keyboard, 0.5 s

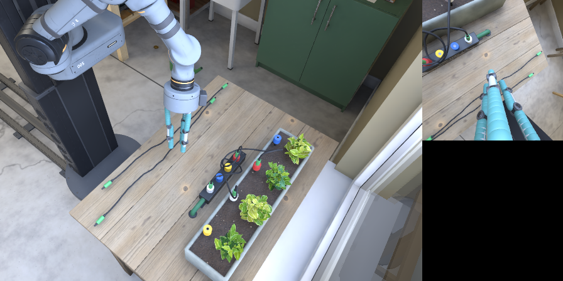R -57 828 560, -5 94 -34, -38 -34 -86, 32. Base. Camera 973, 4 82 57, 100 -5 0

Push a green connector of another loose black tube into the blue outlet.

> a127 f45 s9 k3 q17 j25
